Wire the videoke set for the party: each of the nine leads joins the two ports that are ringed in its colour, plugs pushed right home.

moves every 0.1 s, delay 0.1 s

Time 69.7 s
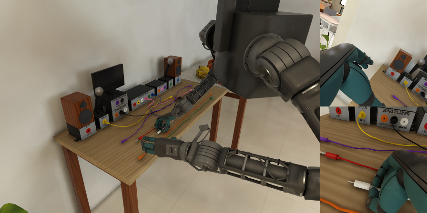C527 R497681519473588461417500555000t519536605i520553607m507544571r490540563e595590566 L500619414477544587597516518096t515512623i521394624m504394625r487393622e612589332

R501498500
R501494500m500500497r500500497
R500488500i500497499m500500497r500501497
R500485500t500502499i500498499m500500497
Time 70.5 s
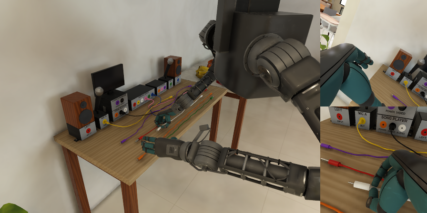C527 R498673519474588461417500555000t518536606i520553608m507544566r490542559e595585570 L500618414477544587597516518096t515512623i521394624m504394625r487393622e613589332

hold
hold
R499489500
R498480501500501500500e496488511
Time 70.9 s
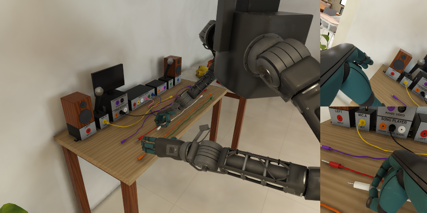C527 R498671519474588461417500556000t518536606i519553608m507544567r490542559e595584571 L500618413477544587597516518096t515512623i521394624m504394625r487393622e612589332

R494481506499507500500
R489487512498515500500
R485493515497522499500
R481497518496526499500e503524478
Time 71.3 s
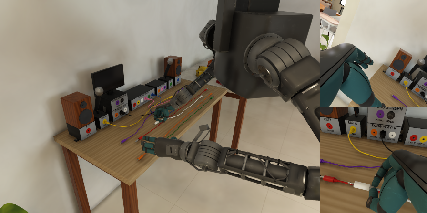C527 R493665523467587464429502571000t518536606i519553608m507544567r490542559e597586569 L500619414477544587597516518096t515512623i521394624m504394625r487393622e612589332

R478498520496528500500e499528475
R478498521497528500500
R479499521497528499500t500503499i500497499
R479498520496528499500m500500499e486530470
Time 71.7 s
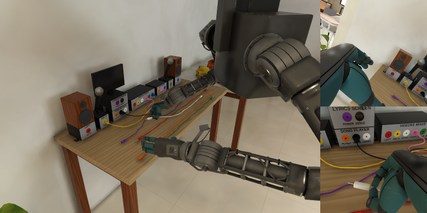C527 R484664532455586476464507593000t518536606i519553608m507544567r490542559e595598557 L500618414477544587597516518096t515512623i521394624m504394625r487393622e613589332

R478498520496528499500e480529470
R478498521497528499500e476529469
R478498520497528499500e471527469
R478498520497528500500t501504498i501496498e466525471
